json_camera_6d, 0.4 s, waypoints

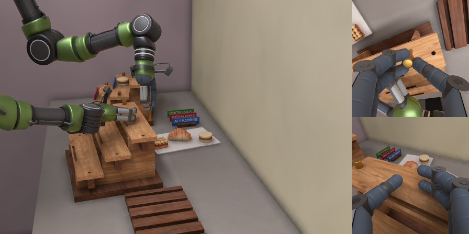R -159 -18 1526, 65 -2 76, 74 25 -63, 21, tips 0 -20 145, 12 18 147, -12 18 147. L -84 -35 1402, 7 88 46, -17 47 -87, 2, tips 0 10 144, 12 -9 147, -12 -9 146. Base. Camera 753, 0 -93 -37
{"right": {"position": [-0.159, -0.018, 1.526], "rotation": [0.172, -0.969, -0.179, 0.736, 0.247, -0.630], "gripper": 0.021, "thumb": [0.000, -0.020, 0.145], "index": [0.012, 0.018, 0.147], "middle": [-0.012, 0.018, 0.147]}, "left": {"position": [-0.084, -0.035, 1.402], "rotation": [0.982, 0.016, -0.186, -0.172, 0.469, -0.866], "gripper": 0.002, "thumb": [0.000, 0.010, 0.144], "index": [0.012, -0.009, 0.147], "middle": [-0.012, -0.009, 0.146]}, "base": [0.000, 0.000, 0.000]}

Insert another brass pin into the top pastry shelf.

{"right": {"position": [-0.159, -0.018, 1.526], "rotation": [0.172, -0.969, -0.179, 0.737, 0.247, -0.629], "gripper": 0.020, "thumb": [0.000, -0.020, 0.145], "index": [0.012, 0.019, 0.146], "middle": [-0.012, 0.018, 0.147]}, "left": {"position": [-0.101, 0.002, 1.368], "rotation": [0.975, 0.080, -0.208, -0.221, 0.462, -0.859], "gripper": 0.000, "thumb": [0.000, -0.008, 0.135], "index": [0.012, 0.009, 0.138], "middle": [-0.012, 0.006, 0.139]}, "base": [0.000, 0.000, 0.000]}
